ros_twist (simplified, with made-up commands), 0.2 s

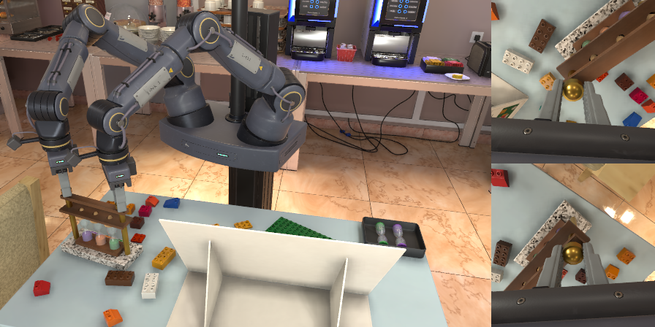R 595 -160 180, 0 0 -100, -58 -81 0, 23. L 575 3 180, 0 0 -100, -58 -81 0, 24. Base. Camera 1158 632 742, -78 -39 -48, -46 89 3

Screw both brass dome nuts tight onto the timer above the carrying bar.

right_twist: {linear: {x: 0.000, y: 0.000, z: -0.003}, angular: {x: 0.01, y: -0.02, z: -0.89}}
right_gripper: {position: 0.000}
left_twist: {linear: {x: 0.003, y: 0.000, z: -0.002}, angular: {x: -0.02, y: 0.02, z: -0.89}}
left_gripper: {position: 0.000}
cmd_vel: {linear: {x: 0.000, y: 0.000}, angular: {z: 0.00}}
